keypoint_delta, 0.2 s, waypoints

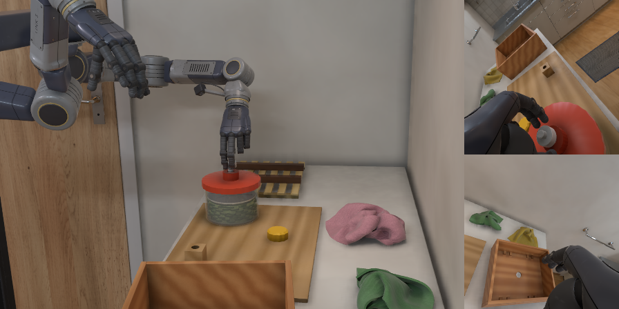R -208 194 1100, 0 100 0, 85 0 -53, 96, tips 15 -12 123, 21 106 124, 4 106 125, -13 107 122, -28 104 102. L -21 477 1563, 0 100 1, 12 -1 99, 39, tips 15 -20 125, 24 -74 125, 6 -74 125, -10 -40 61, -22 -40 54. Base. Camera 639, -1 28 96, 100 3 0

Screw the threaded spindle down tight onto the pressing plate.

R500500499500501500500501500 L500500500471500500527500497t500501500i500500500m500500500r500499501l500500503 B500500500
